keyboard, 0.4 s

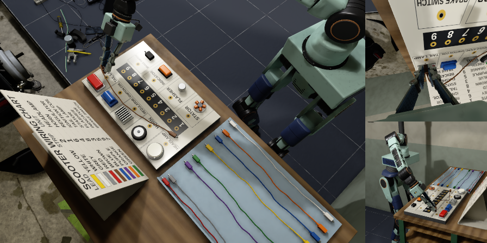R -279 864 615, -41 76 -50, 78 0 -63, 13. Base. Camera 945, 1 91 41, 100 -1 0

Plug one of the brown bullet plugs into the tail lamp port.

> f14 s8 k1 x13
